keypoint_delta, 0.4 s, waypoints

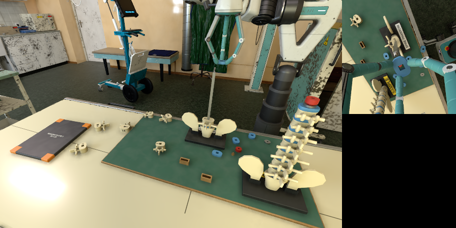R 182 149 617, 2 100 3, 96 -3 27, 29, tips 0 -19 198, 21 13 200, -17 11 199. Base. Camera 1253, 0 52 86, 100 1 0

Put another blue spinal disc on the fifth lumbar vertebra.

R478518504519501505490501496t501506498i482490494m512497497 B500500500
